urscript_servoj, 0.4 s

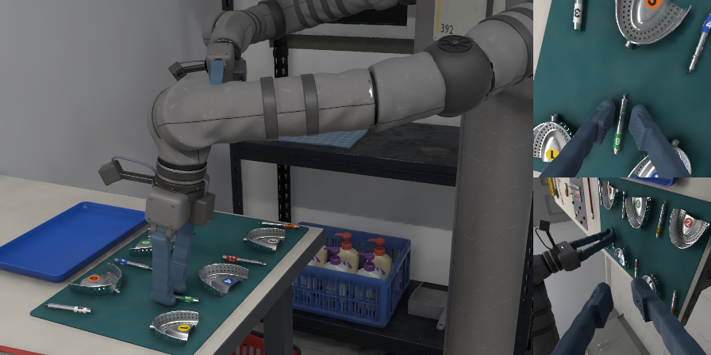R joints 56 57 -64 115 -108 41 -112, 563 -96 1000, 44 75 -50, -25 -43 -87, 22. L joints 76 14 -75 39 -131 91 -48, 744 163 860, 14 -13 -98, -69 -72 0, 18. Camera 958 945 1323, -40 -84 -36, -90 44 -3
servoj([0.9842, 0.9934, -1.1113, 2.0148, -1.8905, 0.7181, -1.9494]) # right
rq_move(210) # right
servoj([1.3222, 0.2409, -1.3008, 0.6756, -2.2923, 1.5913, -0.8371]) # left
rq_move(219) # left

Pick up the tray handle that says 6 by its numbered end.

servoj([1.3152, 0.2366, -1.3013, 0.6670, -2.2897, 1.5794, -0.8370]) # left
